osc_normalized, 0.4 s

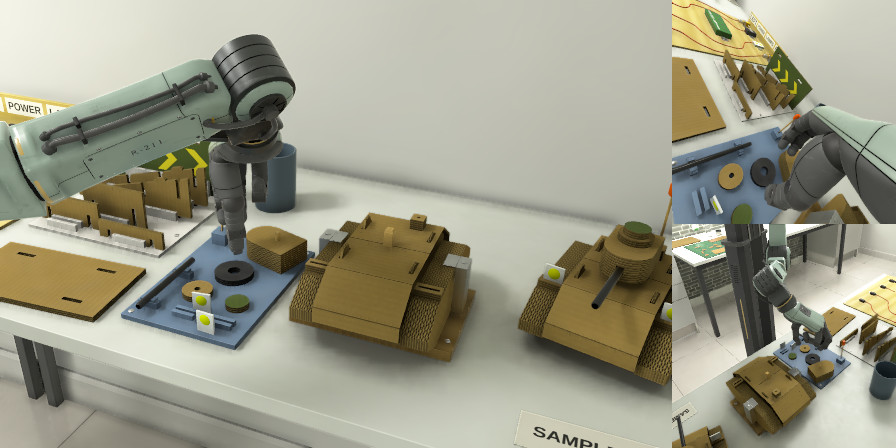R 398 -418 934, 0 0 -100, 97 22 0, 59, tips 20 17 149, 31 95 150, 8 95 150, -13 48 80. Camera -388 -559 1354, 88 1 -47, 2 -100 2

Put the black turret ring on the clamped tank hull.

[0.057, 0.030, -0.226, 0.007, -0.001, 0.152, -0.02, 0.000, 0.000, 0.000, 0.000, 0.000, 0.000, 0.000, 0.000, 0.000, 0.000, 0.000, 0.000]
